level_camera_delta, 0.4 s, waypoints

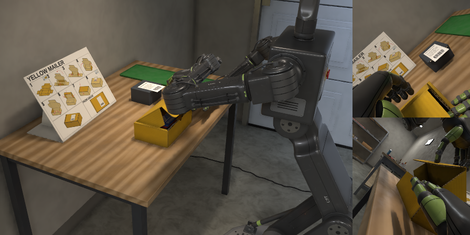R 109 852 1541, -40 78 -49, -47 -63 -62, 30, tips 56 104 74, 27 143 97, 4 154 101, -18 148 94, -40 122 85. L 28 686 1479, -18 97 15, 77 23 -60, 62, tips 14 -8 124, 21 -85 125, 4 -85 125, -13 -86 122, -27 -88 109. Base. Camera 1655, 1 48 88, 100 -1 0

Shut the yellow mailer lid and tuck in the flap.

R503511501502500496497t502500500i500500500m500493507r499491511l500500500 L473527502502496502502t500502500i500500500m500501500r500500500l499500500 B500500500
